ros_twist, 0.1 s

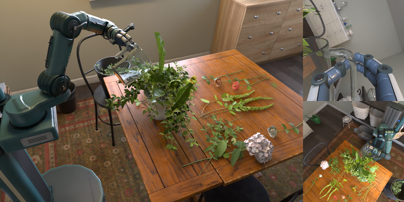R 524 21 431, 23 -97 3, -35 -6 93, 2, tips 0 -9 121, 10 7 123, -10 8 122. Camera 300 -785 858, 27 70 -66, 93 -36 0

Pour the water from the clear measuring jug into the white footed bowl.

twist: {linear: {x: 0.025, y: 0.007, z: 0.005}, angular: {x: -0.03, y: 0.23, z: -0.02}}
gripper: {position: 0.000}
thumb: {thumb_x: 0.000, thumb_y: 0.000, thumb_z: 0.000}
index: {index_x: 0.000, index_y: 0.000, index_z: 0.000}
middle: {middle_x: 0.000, middle_y: 0.000, middle_z: 0.000}
